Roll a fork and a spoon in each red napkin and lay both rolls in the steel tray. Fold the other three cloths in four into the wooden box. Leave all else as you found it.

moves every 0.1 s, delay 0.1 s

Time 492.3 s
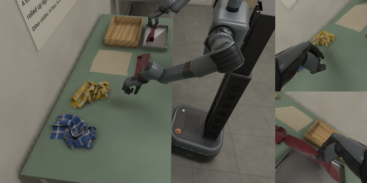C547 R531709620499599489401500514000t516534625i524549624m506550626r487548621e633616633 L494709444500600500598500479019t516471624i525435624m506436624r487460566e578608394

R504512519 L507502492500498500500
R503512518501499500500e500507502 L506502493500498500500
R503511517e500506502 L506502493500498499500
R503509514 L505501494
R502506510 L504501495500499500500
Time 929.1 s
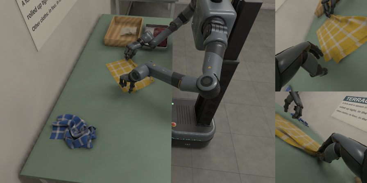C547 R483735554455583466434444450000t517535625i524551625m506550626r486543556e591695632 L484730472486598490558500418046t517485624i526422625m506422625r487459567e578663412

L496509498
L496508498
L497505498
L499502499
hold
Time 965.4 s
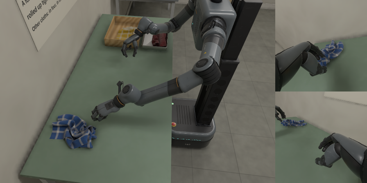C547 R488706525500590457402491483034t517522624i526572624m506572624r487540566e570699611 L453717409467594512581522554034t517478623i526428625m506428625r487460567e570639409

L499500497508484501500
L499501497508484501500
L499502497508485501500
L499503498508485502500
L499503498506484505500e495504502
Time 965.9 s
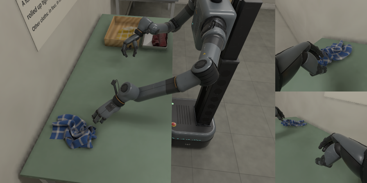C547 R488706525500590457402491483034t517522624i526572624m506572624r487540566e570699611 L452717407460590516559512580034t517478623i526428625m506428625r487460567e568642410

L499504499505484506500
L497505500504485507500
L497506499504485507500
L497506499504485508500
L498506499504484508500
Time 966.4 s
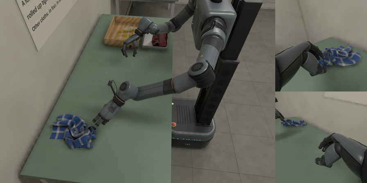C547 R488706525500590457402491483034t517522624i526572624m506572624r487540566e570699611 L450719407446583510532509594034t517478623i526428625m506428625r487460567e566647412

L498506500505484507500
L497506501505485507500
L497506500504485507500e494521508
L497506500504485507500e495524509
L498505500504487506500e496521509
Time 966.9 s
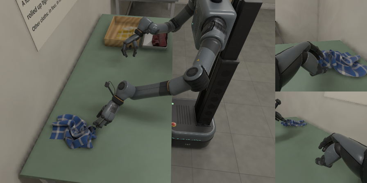C547 R488706525500590457402491483034t517522624i526572624m506572624r487540566e570699611 L448722406433574499502503600034t517478623i526428625m506428625r487460567e563658415

L499504500502491504500e497516507
L499501500501495502500
hold
L500499500
hold
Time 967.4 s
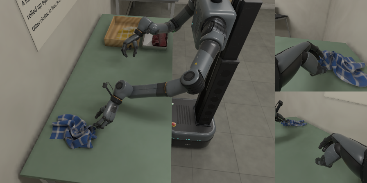C547 R488706525500590457402491483034t517522624i526572624m506572624r487540566e570699611 L447723406430571493490500600034t517478623i526428625m506428625r487460567e562662417

hold
L498501500
L496503499e499508504
L495505499e499511506
L494507499e498511507
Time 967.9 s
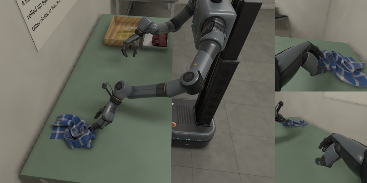C547 R488706525500590457402491483034t517522624i526572624m506572624r487540566e570699611 L446725406430571493491500600034t517478623i526428625m506428625r487460567e561665419

L493506499e496511508
L493506499e496511508
L493507500e496510508
L493507501e495510509
L494505501e497509508
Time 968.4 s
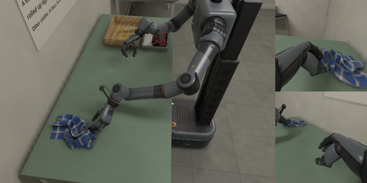C547 R488706525500590457402491483034t517522624i526572624m506572624r487540566e570699611 L442729405430571494491500600034t517478623i526428625m506428625r487460567e559670423

L496504501e498508506
hold
hold
hold
hold
L500501500500501498500t500503500i500497500m500497500
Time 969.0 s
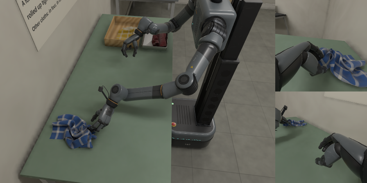C547 R488706525500590457402491483034t517522624i526572624m506572624r487540566e570699611 L441730406430571493491500600034t517478623i526428625m506428625r487460567e558672425

L499503500500502495500t500504500i500496500m500496500
L498504500500503492500
L498506500500504490500
L498506500501504488500
L498505500501503488500
